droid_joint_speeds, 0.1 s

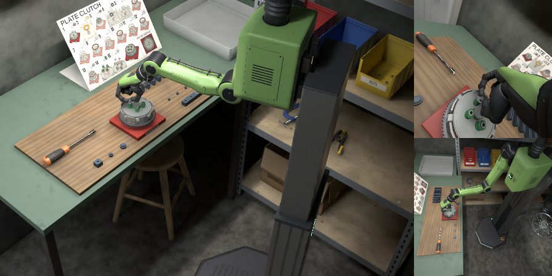R joints 17 2 80 -60 3, 586 -175 964, 0 0 -100, 100 -6 0, 0, tips 11 37 107, 26 52 109, 7 45 70, -10 42 62. Torso joints 928. Base. Camera -223 1238 2317, 24 -68 -69, -93 -37 4

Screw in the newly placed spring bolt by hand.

[-0.01, 0.00, 0.02, -0.01, 0.00, 1.00, 0.000, 0.000, 0.000, 0.000, 0.000, 0.000, 0.000, 0.000, 0.000, 0.000, 0.000, 0.000, 0.000, 0.000, 0.000, 0.00]
